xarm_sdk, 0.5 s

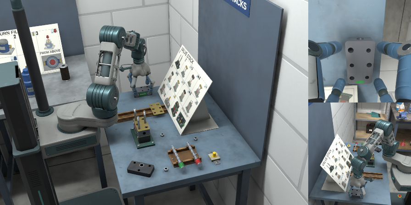R 468 236 47, 3 4 -100, 78 62 5, 96, tips 0 -58 158, 57 0 157, 0 57 158, -57 0 158. Base. Camera 2 -1466 1080, 25 80 -54, 94 -33 -5
arm.set_servo_cartesian([467.8, 236.5, 46.7, 177.3, -0.8, 128.6])
arm.set_gripper_position(506)
arm.move_thumb(0.0, -57.6, 157.5)
arm.move_index(57.1, 0.0, 157.3)
arm.move_middle(0.0, 56.9, 157.6)
arm.move_ring(-57.3, 0.0, 157.7)
base.move(0.0, 0.0, 0.0)

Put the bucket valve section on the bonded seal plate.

arm.set_servo_cartesian([468.9, 237.8, 25.5, 179.9, 0.1, 128.1])
arm.set_gripper_position(439)
arm.move_thumb(0.0, -50.3, 157.5)
arm.move_index(50.3, 0.0, 157.3)
arm.move_middle(0.0, 50.1, 157.6)
arm.move_ring(-50.4, 0.0, 157.7)
